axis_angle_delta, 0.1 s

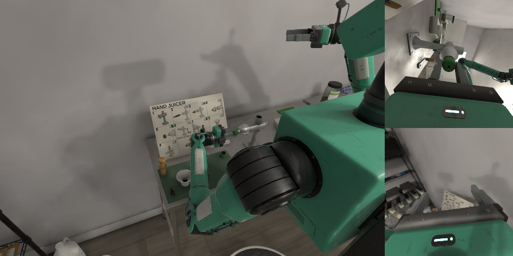R 496 -169 617, 67 73 -10, 73 -68 -5, 110. L 562 -32 146, -1 -100 -1, -1 -1 100, 33. Base. Camera -122 471 796, 74 -29 -60, -37 -93 -1

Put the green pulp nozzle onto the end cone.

right position: 0.0 0.0 0.0; rotation: -0.67 -0.74 -0.02 0.1
left position: 0.0 -0.5 0.0; gripper: 2.0
base: 0.0 0.0 0.0
